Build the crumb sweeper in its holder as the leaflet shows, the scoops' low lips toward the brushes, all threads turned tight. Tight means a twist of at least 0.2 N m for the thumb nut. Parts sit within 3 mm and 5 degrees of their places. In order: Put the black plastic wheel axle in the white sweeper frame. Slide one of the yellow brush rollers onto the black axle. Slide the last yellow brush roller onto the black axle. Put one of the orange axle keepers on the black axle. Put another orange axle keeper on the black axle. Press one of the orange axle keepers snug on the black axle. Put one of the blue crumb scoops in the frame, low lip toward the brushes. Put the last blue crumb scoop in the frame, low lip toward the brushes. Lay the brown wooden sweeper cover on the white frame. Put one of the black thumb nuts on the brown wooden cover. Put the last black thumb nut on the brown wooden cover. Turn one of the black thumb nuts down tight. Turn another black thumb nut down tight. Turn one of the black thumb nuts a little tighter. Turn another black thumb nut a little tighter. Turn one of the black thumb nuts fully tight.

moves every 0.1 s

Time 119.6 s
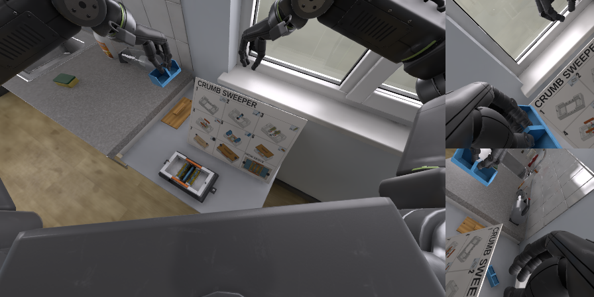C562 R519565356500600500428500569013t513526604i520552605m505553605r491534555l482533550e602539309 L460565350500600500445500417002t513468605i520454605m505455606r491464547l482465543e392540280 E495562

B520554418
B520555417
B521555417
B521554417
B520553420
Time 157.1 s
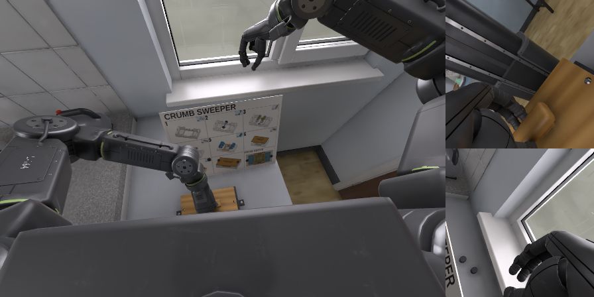C562 R519566355500600500428500569013t513526604i520552605m505553605r491534555l482533550e601539306 L490638272525597505481500598021t513477605i521444606m506444605r492465547l482465543e407571294 E495562

L500505499
L500505499
L500505499i497512497r500499500
hold
hold
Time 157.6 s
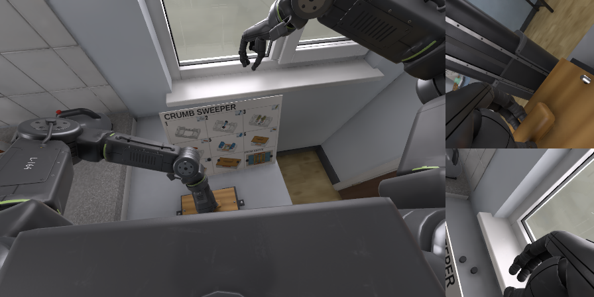C562 R519566355500600500428500569013t513526604i520552605m505553605r492534555l482533550e601539306 L490640272525597505481500598021t513477605i520444606m506444605r492464547l482465543e408573293 E495562

hold
Lt501490497i500506498m500504498
Lt501500500i501500500m501500500
Lt500501500i500499500m500499500
Lt500501500i500498500m500498500
Lt500501500i499498500m499498500
Lt500502500i500497500m500497500
Lt500507500i500493500m500493500r500502502l500500501
Lt500505500m500495500r500503503l501502503
Li500496500r500501505l500502504
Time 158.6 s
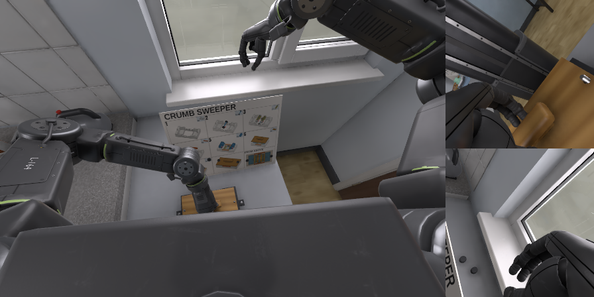C562 R519566355500600500428500569013t513526604i520552605m505553605r491534555l482533550e601539306 L490640272525597505481500598035t513484605i520437606m506437605r492466549l482466544e408573293 E495562

Lr500500504l500501502
Li500501499r500500503l500500501
Ll500500501
Lr500500502
Lr500500502
L500498499l501500503e500495503
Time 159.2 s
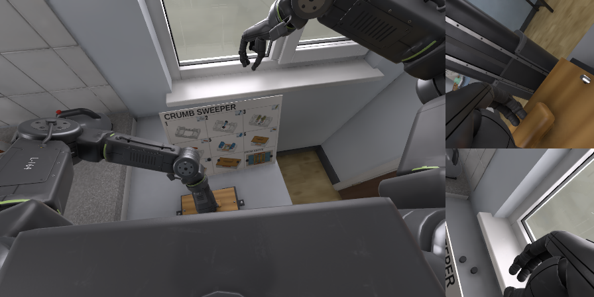C562 R519566355500600500428500569013t513526604i520552605m505553605r491534555l482533550e601539306 L490640272525597505481500598036t512485605i520437605m505436605r492466554l482467548e408573293 E495562

L500495499e500496502
L499492499r500500501e499494502
L499490499
L499485499
L500478498
